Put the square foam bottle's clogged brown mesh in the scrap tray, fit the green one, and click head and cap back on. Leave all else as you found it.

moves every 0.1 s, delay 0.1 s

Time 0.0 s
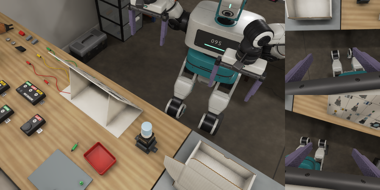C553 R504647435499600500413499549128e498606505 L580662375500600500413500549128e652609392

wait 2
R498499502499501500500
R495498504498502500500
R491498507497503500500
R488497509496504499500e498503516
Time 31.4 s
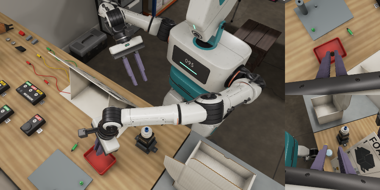C553 R496670392536576446411510456034e455650494 L453708333467594499451484586013e551641341

L499511499
hold
hold
L501507501
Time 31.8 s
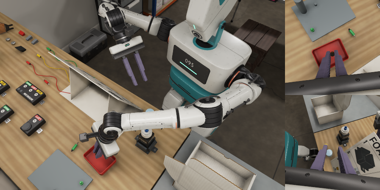C553 R496670392536576446411510455034e455650494 L452712332466594499451483585013e550643340

L500515501e499502500
L500520500
L500521501
L501518500
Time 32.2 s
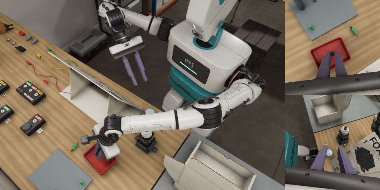C553 R496670392536576446411510455034e455650494 L452719333466594499451483585013e550645340

L500512500500500500510
L500506500
hold
L500500500
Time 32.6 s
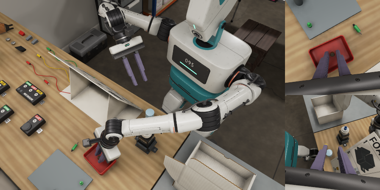C553 R496670392536576446411510455034e455650494 L453723333466594499451483585023e549647339

hold
hold
hold
hold
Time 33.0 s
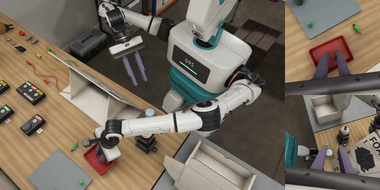C553 R496670392536576446411510455034e455650494 L453723333466594499451483585023e549647339

L500498500
L500492500
L499483499499500500517
L498471496498500501500
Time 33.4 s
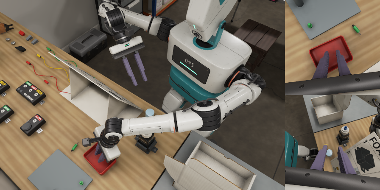C553 R496670392536576446411510455034e455650494 L452721332466594499451483585023e550646339

L495464492497501502500
L487470479493502506500
L479483468489502509500
L476491461487502510500
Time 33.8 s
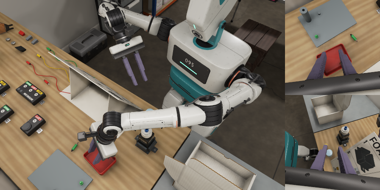C553 R496670392536576446411510455034e455650494 L448708326460591492454487588040e550642340

L476495461487502510500
L478502464488502510500
L481509470489502509500e496518495
L488514481493501506500
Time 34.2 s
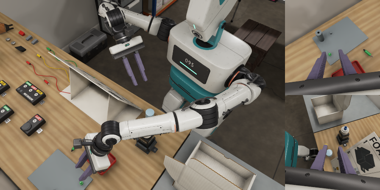C553 R496670392536576446411510456034e455650494 L439707310447582478458497591040e548647341

L495515492
L499510498
hold
hold
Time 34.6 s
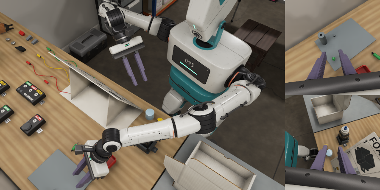C553 R496670392536576446411510455034e455650494 L437712306444579475458500591040e547652339

hold
L500506500499500500484
L499513500
L499517500
L500518499
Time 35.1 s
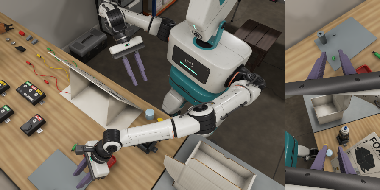C553 R496670392536576446411510455034e455650494 L436715306444579474458500591040e547653339

L500516500
L500512500
L500506500
hold
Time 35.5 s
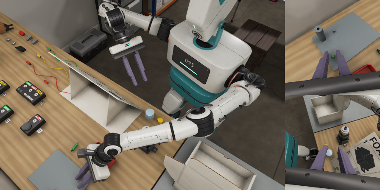C553 R496670392536576446411510455034e455650494 L436722306444579474458500591024e547656339

hold
L500500501500500500476
hold
hold
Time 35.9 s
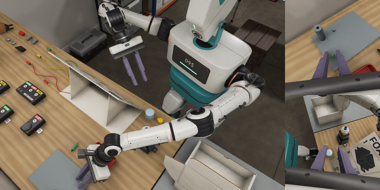C553 R496670392536576446411510455034e455650494 L436722306444579474458500591024e547657339

hold
hold
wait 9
L500498500
L500490500
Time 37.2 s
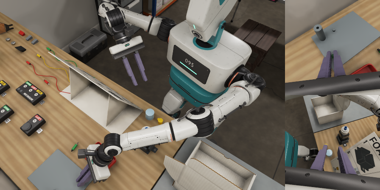C553 R496670392536576446411510455034e455650494 L436722306444579474458500591008e547657339

L500480499
L500469500
L501461500501499500500
L505457503503498499500
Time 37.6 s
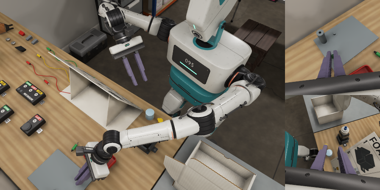C553 R496670392536576446411510455034e455650494 L436714306444579474458500591008e547653339

L510458507506497499500
L518464512511495499500
L525470516515493499500
L527475519516492498500
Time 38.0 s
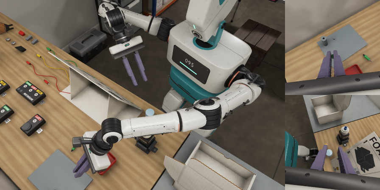C553 R496670392536576446411510455034e455650494 L441696309446581479453492588008e551644339

L528478520517492498500e522479490
L528480520517492498500
L528480519517492498500
L528480519517492498500
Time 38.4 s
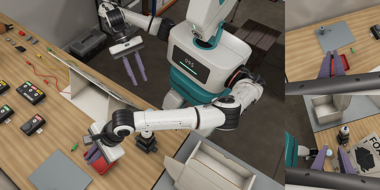C553 R496670392536576446411510455034e455650494 L453686318449586493443473577008e561634334

R500499499499500500500 L528479519517492498500
R502495496496499501500 L528479519517492498500
R503490492491499502500 L527478520517492498500
R505485489487498502500 L527478520517492498500
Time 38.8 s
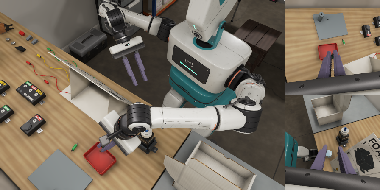C553 R497669391536575444411509455034e455650494 L465676326451587508433456561008e572630329

R506481487485498502500 L527478520517492498500e524492493
R507480486484497502500 L527478519517492498500e525493493
R507480486483497502500 L527478518517492498500e525496493
R506480487483497502500 L527478518517492498500e526497493
